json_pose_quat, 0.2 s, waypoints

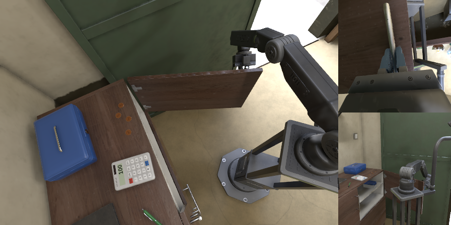R 258 -342 67, -29 77 -57, -93 -36 0, 12. Camera 333 236 860, 24 -33 -91, -93 -35 -12
{"arm": {"position": [0.258, -0.342, 0.067], "rotation": [0.263, -0.730, 0.502, 0.383], "gripper": 0.012}}

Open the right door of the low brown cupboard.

{"arm": {"position": [0.257, -0.343, 0.067], "rotation": [0.260, -0.732, 0.503, 0.379], "gripper": 0.032}}
